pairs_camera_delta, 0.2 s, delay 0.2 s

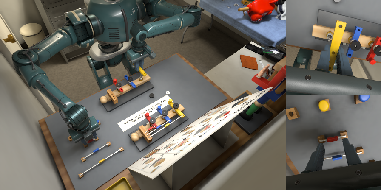R -236 195 815, -1 60 80, 81 -46 36, 39. L -20 -142 953, -1 60 80, -83 45 -35, 15. Base. Camera 1699, 2 -59 -80

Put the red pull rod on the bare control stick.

R: position x=-1 y=+4 z=+6 rotation rx=-0.1 ry=+0.6 rz=+0.8 | L: position x=+5 y=+3 z=+6 grip=-15 | base forward=+0 left=+0 turn_left=+0.0
